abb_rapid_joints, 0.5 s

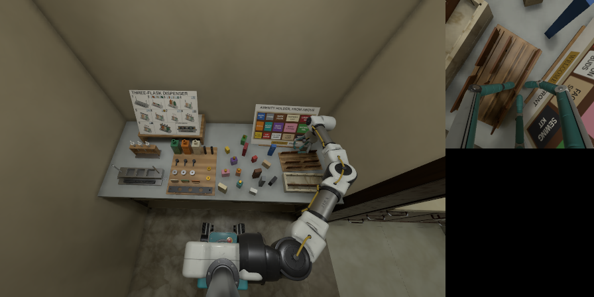R joints 86 47 -102 49 106 -77 -5, 655 -511 67, -2 15 -99, 100 9 0, 28, tips 0 -20 199, 17 10 199, -18 10 199. Torso joints 411. Base. Camera 55 -8 1099, 50 2 -87, 3 -100 -1
MoveAbsJ [86.1,46.8,-102.3,49.1,106.4,-76.7,-5.2], vmax, fine, tool0;
g_MoveTo 27.5;
Set_thumb [0.0,-20.3,199.0];
Set_index [17.5,9.8,199.2];
Set_middle [-17.6,9.9,199.3];
Set_torso [410.7];
Set_base [0.0,0.0,0.0];

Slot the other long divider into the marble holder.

MoveAbsJ [83.5,45.0,-101.3,45.7,106.3,-75.4,-6.9], vmax, fine, tool0;
g_MoveTo 14.2;
Set_thumb [0.0,-13.7,199.0];
Set_index [10.8,6.4,199.2];
Set_middle [-10.9,6.5,199.3];
Set_base [-0.1,-0.1,0.0];
